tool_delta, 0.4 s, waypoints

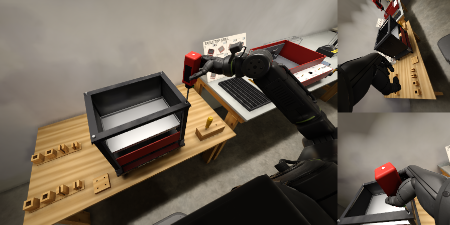R 71 277 430, -87 47 -15, -16 1 99, 41, tips 9 11 104, 17 62 105, 4 65 106, -11 71 102, -24 60 92. L -573 369 -40, -11 98 13, -63 3 -77, 8, tips 14 -25 90, 14 -55 92, 5 -37 62, -8 -33 55, -18 -33 50. Base. Head -23 49. Camera 858, 0 75 66, 100 0 0

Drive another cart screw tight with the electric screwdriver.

R552490507501501499485t507548480i500475493m500485496r500493499l501497500 L500499499500500500501t500500500i500500500m500500500r500500500l500500500 B500500500
